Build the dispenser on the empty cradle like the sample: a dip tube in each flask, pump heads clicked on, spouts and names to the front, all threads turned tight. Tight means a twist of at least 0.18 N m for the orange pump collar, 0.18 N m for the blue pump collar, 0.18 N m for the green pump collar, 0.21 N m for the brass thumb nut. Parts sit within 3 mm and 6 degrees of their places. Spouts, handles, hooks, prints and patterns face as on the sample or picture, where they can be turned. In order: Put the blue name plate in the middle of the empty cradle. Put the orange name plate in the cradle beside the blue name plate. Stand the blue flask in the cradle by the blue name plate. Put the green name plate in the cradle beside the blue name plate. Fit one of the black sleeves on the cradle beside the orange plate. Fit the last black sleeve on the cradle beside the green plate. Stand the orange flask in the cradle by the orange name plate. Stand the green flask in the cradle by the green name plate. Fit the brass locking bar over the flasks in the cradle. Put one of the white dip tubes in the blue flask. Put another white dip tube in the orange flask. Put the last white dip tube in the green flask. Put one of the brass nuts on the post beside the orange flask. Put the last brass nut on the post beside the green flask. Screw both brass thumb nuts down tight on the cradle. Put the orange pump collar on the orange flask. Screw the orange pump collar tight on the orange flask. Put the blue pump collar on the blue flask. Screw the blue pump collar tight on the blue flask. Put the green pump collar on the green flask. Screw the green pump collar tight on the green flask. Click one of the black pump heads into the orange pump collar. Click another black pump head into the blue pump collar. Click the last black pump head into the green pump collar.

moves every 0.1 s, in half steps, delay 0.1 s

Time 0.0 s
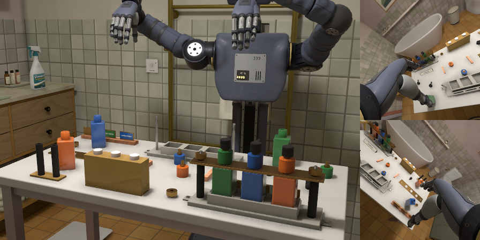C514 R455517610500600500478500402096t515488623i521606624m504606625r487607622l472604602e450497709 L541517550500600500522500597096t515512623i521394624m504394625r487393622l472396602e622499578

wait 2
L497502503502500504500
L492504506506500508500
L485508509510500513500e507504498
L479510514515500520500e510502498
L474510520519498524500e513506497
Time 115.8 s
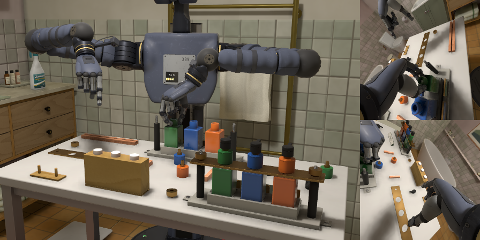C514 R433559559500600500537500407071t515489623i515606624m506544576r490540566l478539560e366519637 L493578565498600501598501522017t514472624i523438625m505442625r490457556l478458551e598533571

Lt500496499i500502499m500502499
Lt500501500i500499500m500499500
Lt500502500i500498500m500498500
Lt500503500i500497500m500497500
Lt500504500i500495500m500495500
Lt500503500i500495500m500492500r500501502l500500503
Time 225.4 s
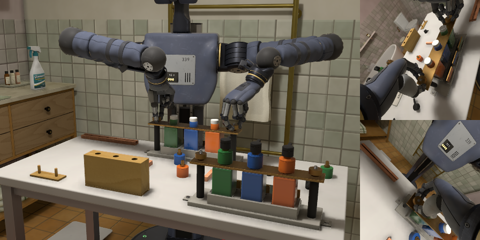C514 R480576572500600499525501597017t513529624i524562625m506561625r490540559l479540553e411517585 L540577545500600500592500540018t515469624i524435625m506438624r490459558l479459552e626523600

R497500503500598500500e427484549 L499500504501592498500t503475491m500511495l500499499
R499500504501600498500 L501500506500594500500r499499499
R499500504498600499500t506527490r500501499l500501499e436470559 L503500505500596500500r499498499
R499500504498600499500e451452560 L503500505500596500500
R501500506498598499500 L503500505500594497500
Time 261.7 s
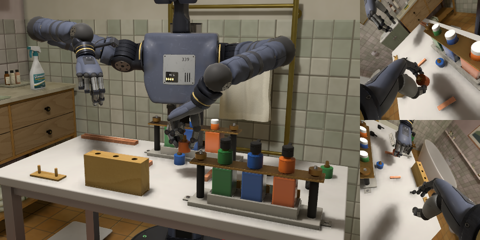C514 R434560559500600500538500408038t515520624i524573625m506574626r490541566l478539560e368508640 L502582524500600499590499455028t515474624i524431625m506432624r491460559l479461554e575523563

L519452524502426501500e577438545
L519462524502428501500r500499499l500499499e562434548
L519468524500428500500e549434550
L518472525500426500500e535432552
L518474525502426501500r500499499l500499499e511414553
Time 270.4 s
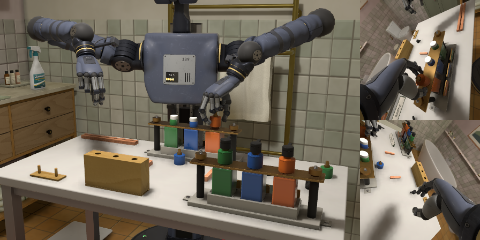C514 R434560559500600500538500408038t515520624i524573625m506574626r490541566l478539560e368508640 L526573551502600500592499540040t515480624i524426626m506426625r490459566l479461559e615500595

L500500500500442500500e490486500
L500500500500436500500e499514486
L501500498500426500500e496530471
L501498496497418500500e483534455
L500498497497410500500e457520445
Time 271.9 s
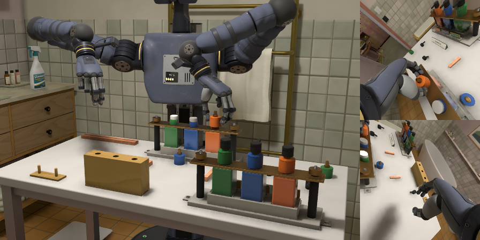C514 R433560559500600500538500408038t515520624i524573625m506574626r490541566l478539560e368508640 L526573551500600500417500555040t515480624i524426626m506426625r490459566l478460559e577492575

hold
Lt500496500i500506500m500505500
hold
Lt501494499i499503499m500502499r500500499l501500499
Lt501487497i499505498m500504498r500500497l501500498
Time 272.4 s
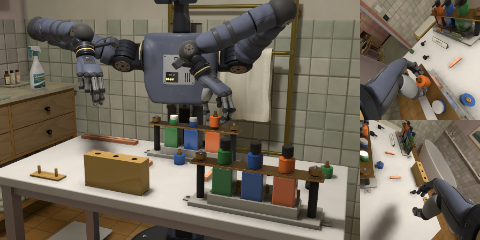C514 R434560559500600500538500408038t515520624i524573625m506574626r490541566l478539560e368508640 L526573552500600500417500555034t515478624i524430626m506429625r490459566l478460559e577493575

Lt502480495i499508498m500507497l501500497
Lr500500497
L501500498500504500500t502481495i499509498m500507498r500500497l500500498
L501500498500526500500t502481495i499510498l500500498e514494509
L501500498500550500500r500500497l500500498
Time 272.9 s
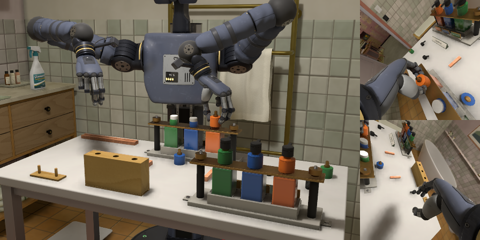C514 R433560559500600500538500407038t515520624i524573625m506574626r490541566l478539560e368508640 L526573552500600501417500556028t515474624i524431625m506432623r490460562l479460556e577493575

L501500498500576500500t502480495l501499498
L501500498502594501500r500499497l501499498e586512531
L503502500500602503500
L503502500499602502500r500499498l500500498e606536547
L503502500499602502500
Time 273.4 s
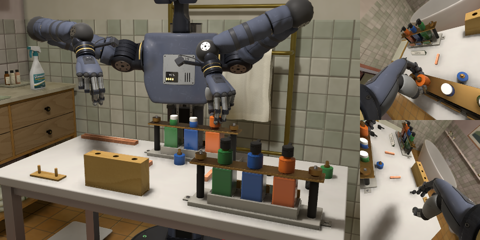C514 R434560559500600500538500408038t515520624i524573625m506574626r490541566l478539560e368508640 L526573552500600501475499597027t515474624i524432625m506433624r490459558l479459553e595495581

L500502500500600500500e591546553
L500500500500592500500i498510497r499499498l500499499
L501500498500584503500
L501502498500578503500
L500500500502574501500
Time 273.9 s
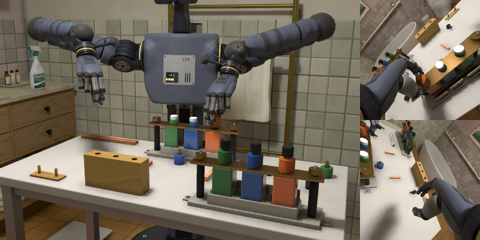C514 R434560559500600500538500408038t515520624i524573625m506574626r490541566l478539560e368508640 L526573552501600500560499580027t516474624i524431625m506432624r490458556l478459551e616506594

L500500500502572501500e515546497
L498500499502574501500e511568483
L501502498502578501500e499570473
L503502500500584500500e485562465
L502502501500592500500
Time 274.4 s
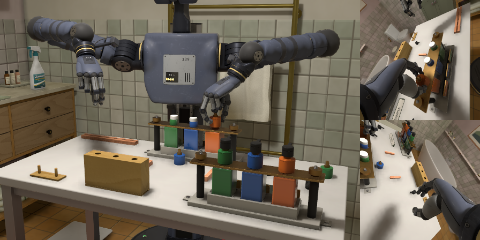C514 R434560559500600500538500408038t515520624i524573625m506574626r490541566l478539560e368508640 L526573551500600501597500523027t516473624i524431625m506432624r490458556l478459551e619520592

L500502500500600500500
L500502500499604502500t500483495i498512497m500508498r500499500
L502502501499602502500e436510443
L502500501500602500500
L502502501500604500500e418490446
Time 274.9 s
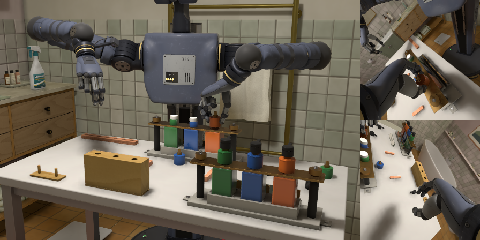C514 R434560559500600500538500408038t515520624i524573625m506574626r490541566l478539560e368508640 L526573551499600500577501437027t515473624i524430625m506431624r490457556l478459551e607527578

L502502501500604500500
L502500501498602499500e425490462
L502502501498602499500e430474472
L503502500498598499500e434444483
L503500500500582497500t503482495e445432494
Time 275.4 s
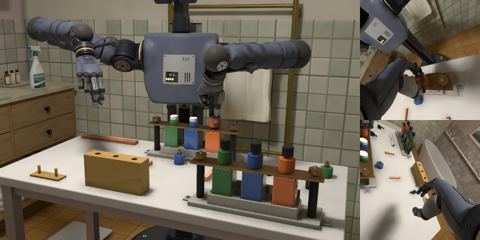C514 R434560559500600500538500408038t515520624i524573625m506574626r490541566l478539560e368508640 L525573551499600500491500400027t514474624i523431625m506432624r490457556l478458551e586524566

L503500500501560498500e460440501
L504500501500532500500
hold
hold
hold
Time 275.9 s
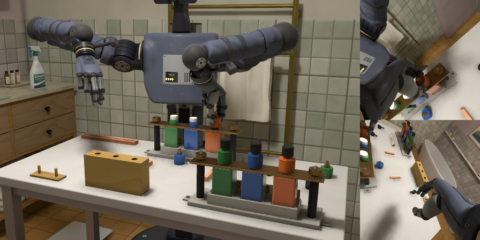C514 R433560559500600500538500408038t515520624i524573625m506574626r490541566l478539560e368508640 L525573552500600500447500415027t515474624i523432625m506433624r490457556l478458551e577513566

Lt502486496i499507498m500505498
L503500500500496500500t500496500i500502500m500501500
L503500500500492500500t500501500i500499500m500499500
L503500500500484500500t500502500i500498500m500497500
L503502500500468500500t501503500i500496500m500496500e515500504
L503502500500448500500t501503500i500496500m500496500
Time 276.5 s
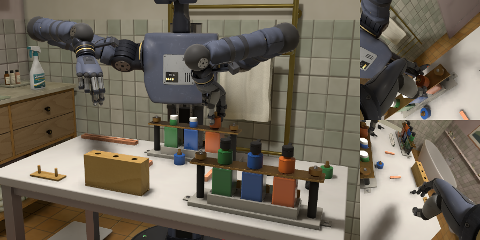C514 R434560559500600500538500408038t515520624i524573625m506574626r490541566l478539560e368508640 L526573552500600501455501411032t514477624i523430625m506431624r490457556l478458551e578513566

L500500500500426500500i500498500m500498500e540500514
L500498500499408502500t500502500i500499500m500499500r500501502l500501501
L502498501499400502500i500499500m500499501l500501503e567498529
L502500501500400500500m500498501r500502506
L502500501500400500500r500501504l501501505e576496543
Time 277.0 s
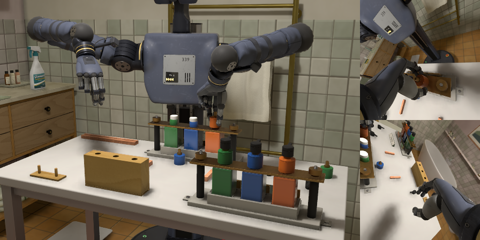C514 R434560559500600500538500408038t515520624i524573625m506574626r490541566l478539560e368508640 L526573551500600500531500405038t515480624i523427625m506427625r490458558l478459553e590513570

L500498500500398500500
L500498500499398502500r500500502l500500503e574490558
L500500503499400502500r500500502l500500502e570496560
L500500503500400500500r500500502l500500502
L500498500500400500500r500500502
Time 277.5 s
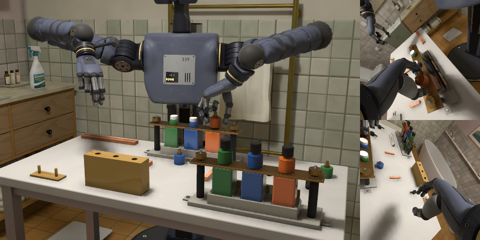C514 R434560559500600500538500408038t515520624i524573625m506574626r490541566l478539560e368508640 L526574551501600500595499470039t515480624i523426625m506426625r490459563l478460558e609512584

L500498500499410502500r500500502
L499498502499422502500
L497498500500428500500l501501501
L497500500500434500500r500501501
L499500502500440500500e490466510
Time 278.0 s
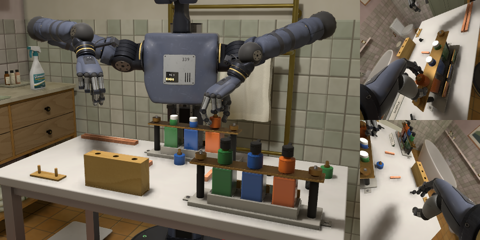C514 R434560559500600500538500408038t515520624i524573625m506574626r490541566l478539560e368508640 L526573551500600500589500546040t515480624i523426625m506426625r490459565l479461559e616504595

L499500502501440498500e495496496
L501500498501432498500e497518482
L503500497500424500500e490530468
L500500497499416502500e471518456
L498500499500406500500
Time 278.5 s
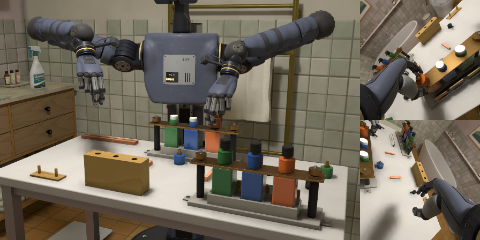C514 R434559559500600500538500408038t515520624i524573625m506574626r490541566l478539560e368508640 L526573552500600501545499590040t515480624i523426625m506426625r490460566l479461560e614503593

L497498500500400500500
L497500500500398497500
L498500499501398498500e394464450
L500500500501398498500
L502500501501404498500e407474471
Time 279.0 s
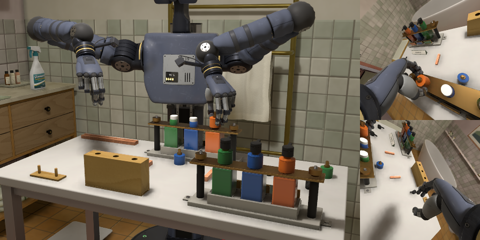C514 R434560559500600500538500408038t515520624i524573625m506574626r490541566l478539560e368508640 L526573551499600500455499589040t515480624i523426625m506426625r490460566l479461560e593497579

L500500500501422498500
L500500500500446497500
L502502501501474498500
hold
hold
